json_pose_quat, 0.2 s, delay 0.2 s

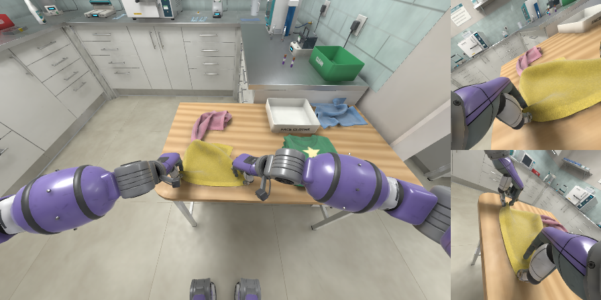R 417 -56 823, 3 3 -100, 72 69 4, 14, tips 15 26 124, 16 66 126, 6 44 74, -10 40 66. L 436 164 823, 7 -10 -99, -100 1 -7, 0, tips 16 -40 123, 16 -57 124, 7 -45 63, -10 -43 56. Base. Head 0 52. Camera 160 0 1311, 62 0 -78, 0 -100 0
{"right": {"position": [0.417, -0.056, 0.823], "rotation": [0.009, 0.392, 0.920, 0.019], "gripper": 0.014, "thumb": [0.015, 0.026, 0.124], "index": [0.016, 0.066, 0.126], "middle": [0.006, 0.044, 0.074], "ring": [-0.010, 0.040, 0.066]}, "left": {"position": [0.436, 0.164, 0.823], "rotation": [0.012, 0.702, -0.709, 0.061], "gripper": 0.000, "thumb": [0.016, -0.040, 0.123], "index": [0.016, -0.057, 0.124], "middle": [0.007, -0.045, 0.063], "ring": [-0.010, -0.043, 0.056]}, "base": [0.000, 0.000, 0.000], "head": [-0.002, 0.902]}

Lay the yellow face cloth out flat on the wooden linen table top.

{"right": {"position": [0.415, -0.057, 0.843], "gripper": 0.015, "index": [0.015, 0.069, 0.126]}, "left": {"thumb": [0.017, -0.051, 0.118], "index": [0.019, -0.045, 0.119]}}
